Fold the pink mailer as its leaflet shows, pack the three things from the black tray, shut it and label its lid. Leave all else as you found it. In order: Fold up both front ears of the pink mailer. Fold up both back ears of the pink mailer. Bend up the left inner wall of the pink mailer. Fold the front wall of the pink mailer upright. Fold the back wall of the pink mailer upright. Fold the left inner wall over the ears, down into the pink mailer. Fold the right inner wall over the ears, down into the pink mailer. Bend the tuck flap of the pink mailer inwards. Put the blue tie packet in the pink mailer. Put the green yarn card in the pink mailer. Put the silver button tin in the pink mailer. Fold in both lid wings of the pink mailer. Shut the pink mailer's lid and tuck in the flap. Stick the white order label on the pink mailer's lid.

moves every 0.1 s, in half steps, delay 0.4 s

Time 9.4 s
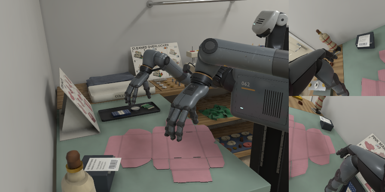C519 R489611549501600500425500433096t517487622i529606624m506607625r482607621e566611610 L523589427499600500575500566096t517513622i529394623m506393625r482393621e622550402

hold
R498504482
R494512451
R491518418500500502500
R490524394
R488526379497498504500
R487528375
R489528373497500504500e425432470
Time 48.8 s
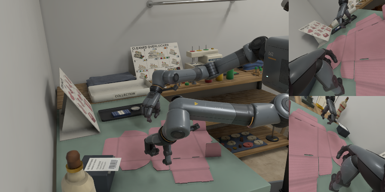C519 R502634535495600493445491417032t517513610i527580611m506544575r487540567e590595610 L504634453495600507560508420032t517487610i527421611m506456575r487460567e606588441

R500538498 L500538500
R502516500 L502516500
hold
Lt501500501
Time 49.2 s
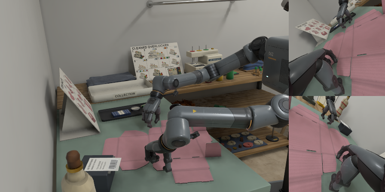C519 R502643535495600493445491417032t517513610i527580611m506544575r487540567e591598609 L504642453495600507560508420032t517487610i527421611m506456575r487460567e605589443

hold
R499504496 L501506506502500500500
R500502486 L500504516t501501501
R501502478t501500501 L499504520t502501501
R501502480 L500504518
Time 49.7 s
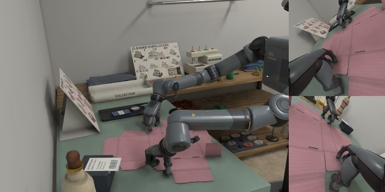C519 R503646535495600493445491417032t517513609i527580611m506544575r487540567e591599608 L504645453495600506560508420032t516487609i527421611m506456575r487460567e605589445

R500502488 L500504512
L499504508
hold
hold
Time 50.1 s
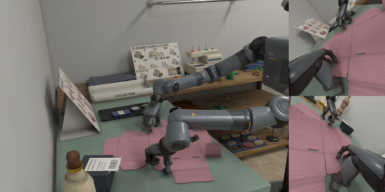C519 R503646533495600493445491417032t517513609i527580611m506544575r487540567e591599606 L504645456495600507559509420032t517487609i527421611m506456575r487460567e605591445

R501504492t502501500 L499506508
R499502490 L499504510t502499500
R499500490t502502499 L499502510
R501496490 L499498510t503498500
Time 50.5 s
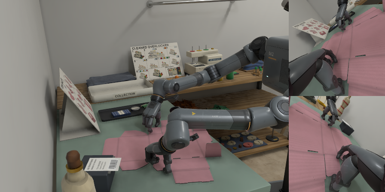C519 R503646532495600493445491417033t517512610i527580611m506544575r487540567e590599605 L504645457495600507560508420033t517488610i527421611m506456575r487460567e606591445

R501492490t503503499 L499494510
R501486490498500500500 L499490510t503497499
R502476488t504504499 L498480512t504496499
R502470484t504504498 L500472516
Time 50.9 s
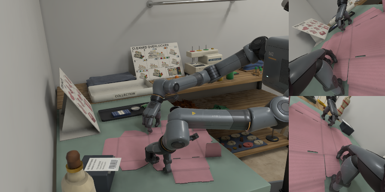C519 R502646532495600493445492417034t516511610i527580611m506544575r487540567e590599605 L504645457495600506559508420034t516489610i527421611m506456575r487460567e606591445

R503468478 L499468522t504495498
R504468472t504505498 L498470528
R503470464t505505497 L497472534t505495498
R502474458 L497478540t505495498
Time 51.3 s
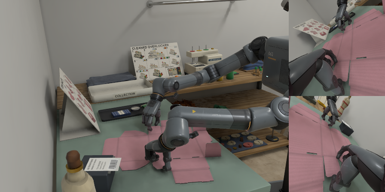C519 R502643531495600494445492417034t516511611i527580611m506544575r487540567e590598605 L504642457495600507559508420034t516489611i527421611m506456575r487460567e606591444

R501482450498506500500t506505498 L496484548502494500500t505495498
R499488445498514500500t505504499 L493490552502488498500
R498498441498518500500t504502500 L492498557502482498500t504497500
R494496443498524502500 L490500557502476500500t502499501
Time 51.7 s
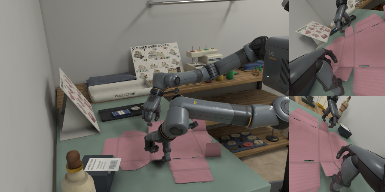C519 R503635528495600493446492417033t516513609i527580611m506544575r487540567e588596604 L504634461494600506559508420033t516487609i527421611m506456575r487460567e607591443

R497498445498530502500t500500501 L495500556502470502500
R498508451498536502500t499499502e499506460 L495510550500464502500t499500501
R497522461500540502500t498499502 L493524537500460500500t499501501
R494530471500542502500t498499501 L492532529502458500500t498501501
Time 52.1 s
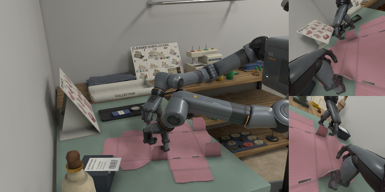C519 R502633517495600494437492422029t521516608i527580611m506544575r487540567e586595598 L503632472495600506567508426029t521484608i527421611m506456575r487460567e608593443

R495536479500540502500t498499501 L495536520500460502500e515530510
R496534485500534502500t498499500 L496534514500466502500t498501501e511524510
R499522494500520502500 L499522508500480500500t499501501
L500510502500494500500
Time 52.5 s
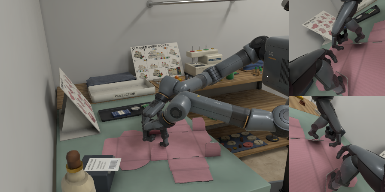C519 R502636507493600495419492442031t519514610i527580611m506544575r487540567e586597589 L502635481493600505585508447030t520485609i527421611m506456575r487460567e611599445

Lt499501500
Lt499501500
hold
hold
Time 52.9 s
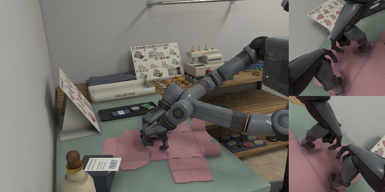C519 R501641505492600497409491460032t517514610i527580611m506544575r487540567e588601582 L501641484492600503594508466031t518486610i527421611m506456575r487460567e613604448

R497474504500496498500t500499500 L498468498500504500500
R497446510500490498500 L497436492500510498500t500501499
R506422513503480496500 L504416472498520498500
R524420513505472493500 L515416448498530498500
R560446506510464489500 L532444415500538498500
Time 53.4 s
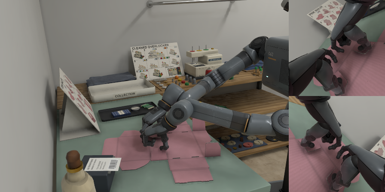C519 R501641505492600497409492460032t517514610i527580611m506544575r487540567e588601583 L501640483492600503593508465032t517487610i527421611m506456575r487460567e613604448

R591482496514456486500e499492536 L547480393500542498500
R606506492517452482500 L558504387500538500500
R606522492517454482500 L563516391502532500500
R581550495512466485500 L574530403502520498500
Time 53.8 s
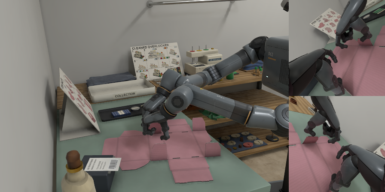C519 R504626508496600498417496445032t517513610i527580611m506544575r487540567e585596587 L503623475494600503586507449033t517487609i527421611m506456575r487460567e611597442

R551572497507478491500 L576538415502510500500
R524580499 L570538431500506500500
R508570499500496498500 L558532443
R502552500 L544524457500502498500t500499500
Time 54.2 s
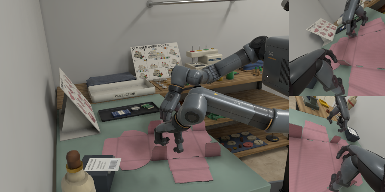C519 R524626507505600508437509423032t517513610i527580611m506544575r487540567e586596594 L513624454494600505571508430033t517487609i527421611m506456575r487460567e619595430

R500536502 L530518472
R500518502 L514508486
R500512502
hold
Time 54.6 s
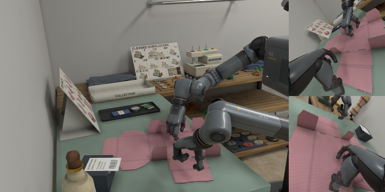C519 R531641506507599512446514417032t517513610i527580611m506544575r487540567e589601595 L528631439494600506567509426033t517487609i527421611m506456575r487460567e633598422

hold
Ri500502502 L500502500
Ri500503503
L498518500
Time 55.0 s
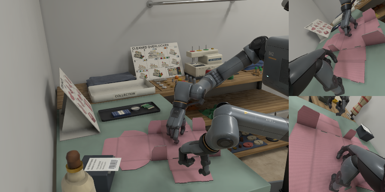C519 R531645506507599511446513417032t517513610i527578609m506544575r487540567e590603594 L532633435494600506567509426032t517486609i527421611m506456575r487460567e636599421

Ri500504503 L498546500
R502512502 L498560500
R502514500 L498554500
Ri500505503 L498536500
hold
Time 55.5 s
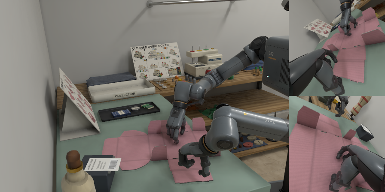C519 R531645506507599510446512417032t517513610i527578610m506544575r487540567e590603594 L532636435494600506567509426032t517486609i527421611m506456575r487460567e636599421

L498506500t500501501
Ri500506503
hold
L499506506
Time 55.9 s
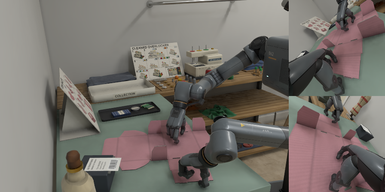C519 R531645506507599510446512417031t517513610i527578610m506544575r487540567e591603594 L532645435494600506567508426031t517486609i527421611m506456575r487460567e636602423

Ri501507503 L498504516
L497504520t500501501
Ri501508503 L498504518
L498504512502500500500t501501501
Lt502500501
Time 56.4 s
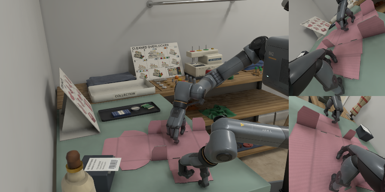C519 R531645506507599510446512417032t517513610i527578611m506544575r487540567e591603594 L532645436494600506567508426032t517487609i527421611m506456575r487460567e636602423

Ri501509503 L499506508t503499501
hold
Ri501510503 Lt504498500
L499506506
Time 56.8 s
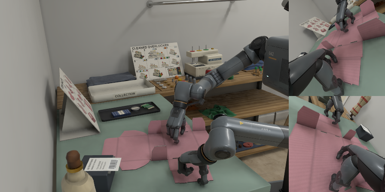C519 R531645506507599510446512417032t517513610i527578611m506544575r487540567e591603594 L532645438494600506567508426034t515488610i527421611m506456575r487460567e637603423

L499502506t505497500
Ri501511503 L499498506
L499492506t506497499
L499484508
Ri501512503 L498476512t506496498
L498472518
L497470524t505495498
Ri501511503 L494470527t504495498
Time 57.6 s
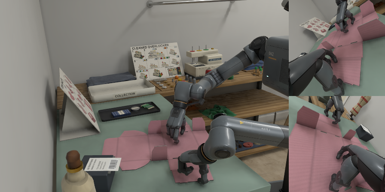C519 R531645506507599510446512417032t517513610i527578611m506544575r487540567e591603595 L532644438494600506567508426034t516489611i527421611m506456575r487460567e637603423

Ri501511503 L495472534
L494474544502496500500t503495498
L494476548502492500500
L492486557502486500500
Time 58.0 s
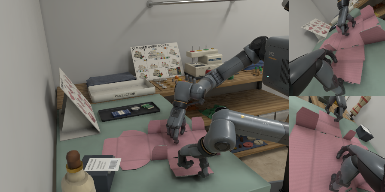C519 R531645506507599510446512417032t517513610i527579611m506544575r487540567e591603595 L532638440494600506567509426033t518488610i527421611m506456575r487460567e637602422

L491498565502482500500t502497500
L493502554502486500500t501498501
Ri501509503 L495500526t500499501
R500516500 Lt499499501
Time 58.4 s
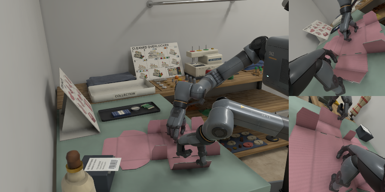C519 R531645506506599510446512417033t517513610i527581611m506544575r487540567e591603595 L532631447494600506569509428031t519486609i527421611m506456575r487460567e636601422

L498502500500498500500
Ri501508503 Lt499499500
Lt500499500
L498488498t500501500i500506498
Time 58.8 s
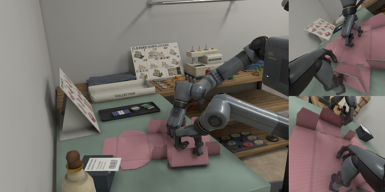C519 R531645506507599510446512417033t517513610i527581611m506544575r487540567e591603595 L531630457493600506575509434030t520485609i527421611m506456575r487460567e636604424

L499464494502502500500t500501500i499511498
L501454480509512507500i499508499
Ri501508503 L504468458518526517500t500494499i500499500m500500499r500500499
L506486440525536524500t501487498i500503499m500500497r500500497
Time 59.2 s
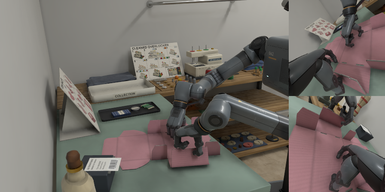C519 R531645506507599510446512417033t517513610i527580611m506544575r487540567e591603595 L531630457493600506575509435031t518486609i527421611m506456575r487460567e637604424

L509494431529540528500t502477493i499514493
L509496431529540528500t500503499i500502500m500500501r500500501
L507496434527538526500t499505501i500499502
L505510444523534523500t499505502
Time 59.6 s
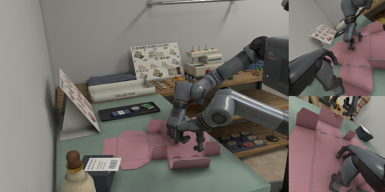C519 R531645506507599510446512417033t517513610i527580611m506544575r487540567e591603594 L532622453488598513568518428027t517486609i526429609m506456575r487460567e637602422

L503534462518526519500
L501548480511514510500t500497500i500501500
Ri501508502 L499548492504506503500t500494498i499507497m500500499r500500499
L498536498t500498500i500500499m500500501r500500501
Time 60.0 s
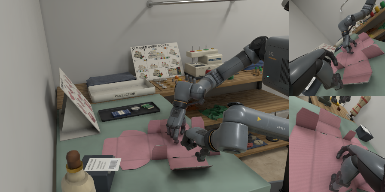C519 R531645506507599510446512417033t517513610i527580611m506544575r487540567e591603594 L534620439475589539538546420017t518478607i526433608m506456574r487460566e635601423

L498518500i500498501
L498506500m500500501r500500501
hold
hold
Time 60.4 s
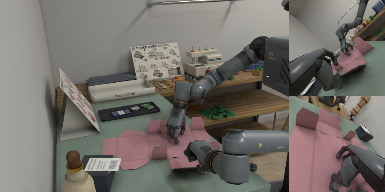C519 R531645506507599510446512417032t517513610i527580611m506544575r487540567e591603594 L534628435473582550523556421013t518475608i526435608m506456574r487460566e629600426

hold
Ri501507503
L496504497
hold
L496504497
hold
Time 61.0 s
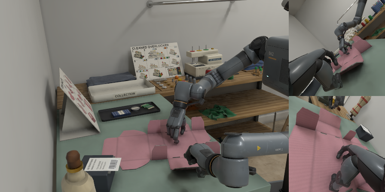C519 R531645506507599510446512417033t517513610i527580611m506544575r487540567e591603594 L534630435473582550523556420013t517474608i526433609m506456575r487460567e629600426

hold
L500518514500498500500t500497500i500503500
L501534526500496500500t500495500i500505500
L500536528i500505500
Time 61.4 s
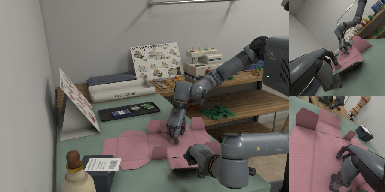C519 R531645506507599510446512417032t517513610i527580611m506544575r487540567e591603594 L534630434473582550523556420013t517474608i526433609m506456575r487460567e628600426

L499526524i500506500
L498516516i500506500
L497510506t500499500i500506500
Lt500498500i500506500
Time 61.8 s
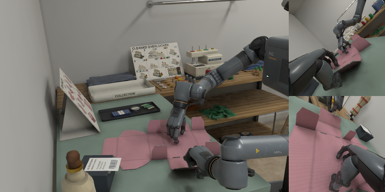C519 R531645506507599510446512417032t517513610i527580611m506544575r487540567e591603594 L534634438472583549524556421008t517471608i525437609m506456575r487460567e630603427

L498504500t500497500i500506500
Lt500496500i500505500
L497498504496498497500t500495499i500503499
L495474520473496490500t500498499i500502498
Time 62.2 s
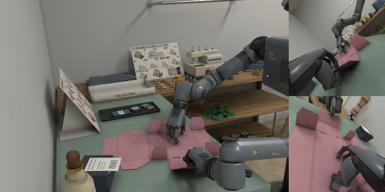C519 R531645506507599510446512417032t517513610i527580611m506544575r487540567e591603594 L534637441472582549524556421002t518469608i525444609m506456575r487460567e631605429

R502516502 L495448540452496481500t501495497i500505496m500500497r500500498
L495438554450496481500t501493496i499509494r500500497
L494442562454494482500t501492496m500500497r500500497
L493450570458494482500t501491496i499509495m500500497r500500497
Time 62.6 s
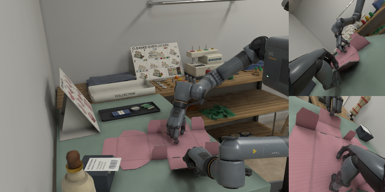C519 R531645505507599510446512417032t517513610i527579611m506544575r487540567e591603594 L534637441473585546526552419000t517466608i524448610m506456575r487460567e632606428

L492456578460496484500m500500497r500500497
L493468586462496485500m500500497r500500497
Ri500506503 L492480590466496485500m500500497r500500497
L490498591471496488500
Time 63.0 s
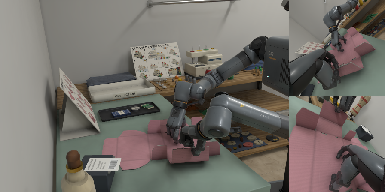C519 R531645506507599510446512417033t517513610i527580611m506544575r487540567e591603594 L534624452485598511534516407000t517464607i524450608m506456572r487460564e633601424

L491510586479498491500m500500497r500499497
L493512554489500494500
L495508520i499510492m500500497r500499498
hold
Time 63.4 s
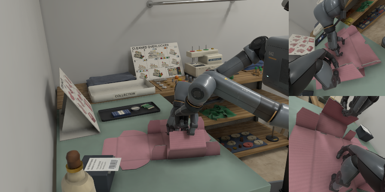C519 R531645506507599510446512417033t517513610i527580611m506544575r487540567e591603594 L533618470496598483537485408000t516465607i524450610m506456568r487460560e623594427

hold
Rt500503498i500500499 L497494490t503493498i499508494m500499499r500499499
Rt500509498i499492499 L496476481t501498499i500503498m500499500r500499500
Rt500507499i500497500 L501452474t500501500i500499501m500500501r500500501
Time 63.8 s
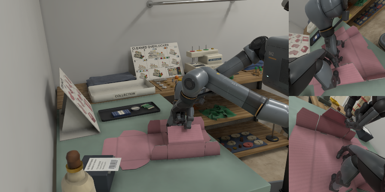C519 R531645506506599510446512417033t517513610i527580611m506544575r487540567e591603594 L533619479499597474537476410000t515465606i524449610m506456565r487458558e616593432

R501508504t501505499i500494499m500500499r500500499 L505438476504498501500t499502500i500497501r500501501
R505486511t501511497i499489496m500500497r500500497 L503458504512490502500t499503500i500496501
R508460515t502517495i499483493 L497492536520484501500t500507500i501489499m500501504r500501503
R508428519502498500500t501517495i499484494m500500497r500500497 L492512557526478501500t501511502i501485499m500501507r500501505
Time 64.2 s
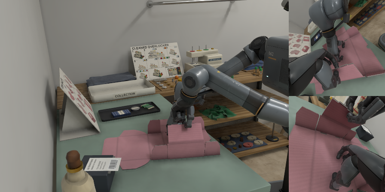C519 R531646505507599510446512417025t517518608i527575609m506544575r487540567e591603594 L533615476499597475537477410000t516465607i524450609m506455564r486458557e616592432

R515414524502494500500t501512496i499490497m500500497r500500497 L493520566528476502500t502515501i502483499m500501507r500501506
R534416533501484504500t499490504i501509506m500500503r500500503 L496540558524478503500t502515505i502483500m500500505r500500505e517538510
R555430538501472510500t498486505 L496560546518484502500t501517511i502483507m500499503r500500504
R573454542500460514500 L498572528t500518515i501483515
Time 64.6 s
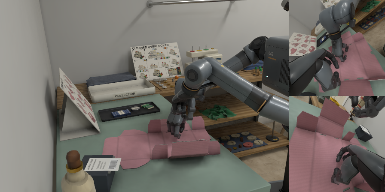C519 R532640508507599511446514417004t519532605i525561604m506544572r487540564e590602596 L533609480500599485545486412005t515470607i525442610m506456567r487459559e616591431

R583470543500452516500 L500580516502498500500t499519511i501481514m500500501
R587480544500452516500 L501572506t500518503i501484507m500500501
R581486541500454514500 L501564504t500512499i501489501
R562502535500462512500 L500554502t501507498i501492498
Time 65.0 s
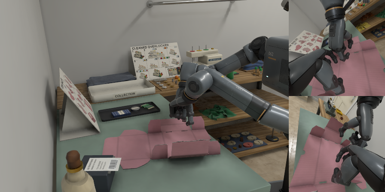C519 R540623515499599512459510409011t518528607i526566608m506544574r487540566e590599605 L532618492500600501557501418036t517490616i527419615m506456574r487460566e619599434

R541520526501472508500 L500546500
R518532517499484504500 L500534500
R501534506 L500526500t500501500
R496522501 L500514500
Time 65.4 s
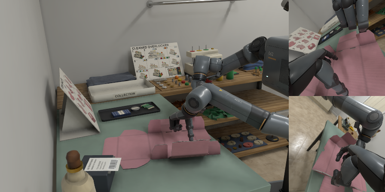C519 R557619524483598508491507401015t517525608i526568609m506544575r487540567e597599620 L532633494500600501558501418067t517510623i529398625m506456575r487460566e622605436

L500504500
hold
hold
hold
